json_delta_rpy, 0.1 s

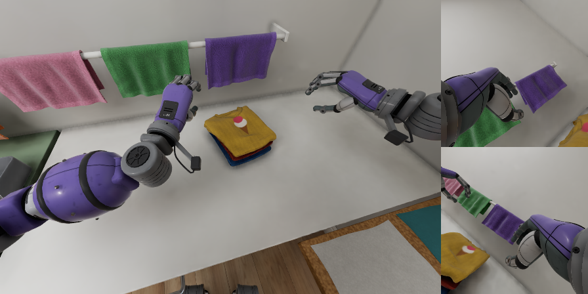R 552 -266 1017, 53 44 -73, 55 47 69, 36, tips 15 22 124, 21 72 125, 4 74 125, -12 74 121. L 538 69 1028, 85 -20 -49, -47 12 -87, 38, tips 15 -21 124, 21 -73 126, 4 -74 126, -13 -74 121. Base. Head 0 52. Camera 168 0 1288, 62 0 -78, 0 -100 0

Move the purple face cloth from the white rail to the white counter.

{"right": {"position": {"x": 9.1, "y": 5.5, "z": 8.6}, "rotation": {"roll": 0.4, "pitch": -0.4, "yaw": -1.2}, "grip": 0.40, "thumb": {"thumb_x": -0.4, "thumb_y": -6.7, "thumb_z": 1.2}, "index": {"index_x": 0.0, "index_y": 4.3, "index_z": 0.4}, "middle": {"middle_x": 0.0, "middle_y": 1.3, "middle_z": 0.5}}, "left": {"position": {"x": 5.7, "y": -5.5, "z": 6.5}, "rotation": {"roll": -0.2, "pitch": -1.4, "yaw": 1.7}}}
